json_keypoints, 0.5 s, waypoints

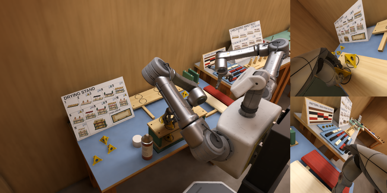R 422 -536 152, 0 0 -100, -3 -100 0, 104, tips 6 -34 118, 25 136 118, 6 136 119, -11 137 114. L 419 45 165, 3 20 -98, -65 -74 -17, 22, tips 15 -31 134, 26 -69 135, 7 -70 135, -10 -44 65. Base. Camera -141 785 1085, 57 -54 -62, -70 -72 -1
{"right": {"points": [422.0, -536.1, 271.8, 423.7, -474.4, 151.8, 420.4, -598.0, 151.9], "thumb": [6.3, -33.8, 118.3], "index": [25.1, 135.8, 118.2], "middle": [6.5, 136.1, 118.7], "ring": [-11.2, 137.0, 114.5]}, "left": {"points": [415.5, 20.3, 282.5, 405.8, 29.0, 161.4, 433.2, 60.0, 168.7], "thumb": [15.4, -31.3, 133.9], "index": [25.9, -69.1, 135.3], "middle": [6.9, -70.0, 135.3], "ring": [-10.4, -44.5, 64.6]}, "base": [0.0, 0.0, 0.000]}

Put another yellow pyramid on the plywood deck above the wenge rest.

{"right": {"points": [421.8, -536.3, 271.9, 423.5, -474.5, 151.8, 420.1, -598.1, 151.9], "thumb": [5.9, -33.7, 118.6], "index": [25.3, 135.8, 118.1], "middle": [6.6, 136.6, 118.3], "ring": [-11.2, 136.8, 114.6]}, "left": {"points": [414.6, 20.3, 272.8, 409.8, 33.6, 152.9, 427.4, 53.7, 157.4], "thumb": [15.2, -35.8, 133.0], "index": [25.5, -67.1, 134.8], "middle": [6.9, -68.9, 135.1], "ring": [-10.4, -44.5, 65.1]}}
